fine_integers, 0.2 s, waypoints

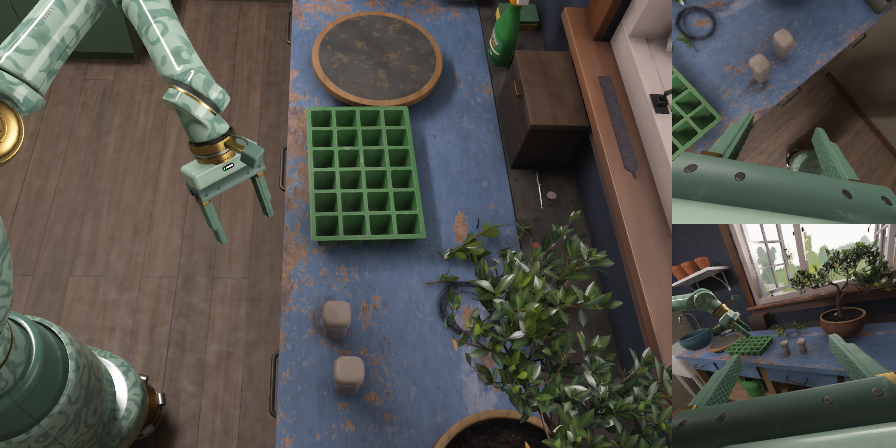R 400 3 1224, 36 93 -7, 93 -36 -2, 110. L 364 454 1122, 50 -11 -86, -13 -99 5, 76. Camera 810 151 1995, -34 40 -85, 71 70 4
39970,253,122398,-15409,-10364,-14141,11000,36370,45385,112158,29478,-1764,8035,7600

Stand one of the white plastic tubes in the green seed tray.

39943,255,122439,-15399,-10366,-14145,11000,40088,47603,109467,28516,-3997,8800,7600
